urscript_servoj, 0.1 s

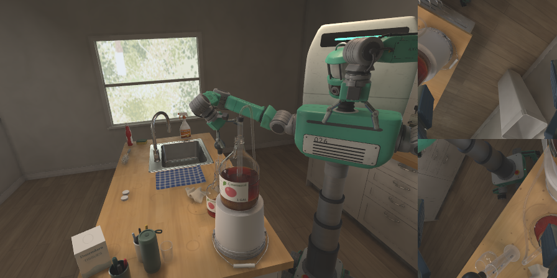R joints 157 70 34 102 -29 -105 -33, 332 -415 1327, -41 52 -75, 75 -27 -60, 116. L joints 156 7 57 81 -24 -90 54, 400 39 1468, 0 0 -100, 0 100 0, 116. Torso joints 479. Base. Camera 1195 82 1709, -75 -55 -36, -58 82 -5
servoj([2.7422, 1.2234, 0.6015, 1.7849, -0.5061, -1.8247, -0.5784]) # right
rq_move(0) # right
servoj([2.7169, 0.1201, 0.9968, 1.4159, -0.4177, -1.5791, 0.9363]) # left
rq_move(0) # left
set_torso([0.479])
set_base([0.000, 0.000, 0.0000])

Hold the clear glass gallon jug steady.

servoj([2.7444, 1.2106, 0.6050, 1.7719, -0.5020, -1.8332, -0.5788]) # right
rq_move(29) # right
servoj([2.6883, 0.0897, 0.9955, 1.3711, -0.3927, -1.5809, 0.9516]) # left
rq_move(37) # left
